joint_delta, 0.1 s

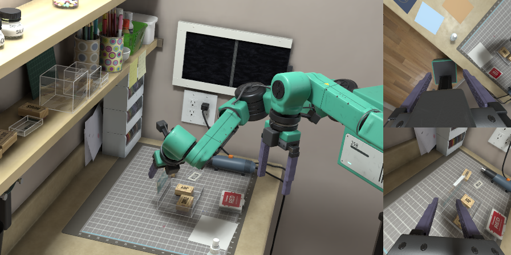R joints 61 60 -77 90 48 -108 -53, 446 -467 116, -19 -63 -75, -98 18 10, 45. L joints 111 10 -86 100 111 -94 91, 385 -72 288, 0 0 -100, 0 -100 0, 80. Torso joints 776. Camera 1287 887 981, -52 -75 -41, -85 52 10

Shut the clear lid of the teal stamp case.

R481524530548516496601500 L500500500501500500501500
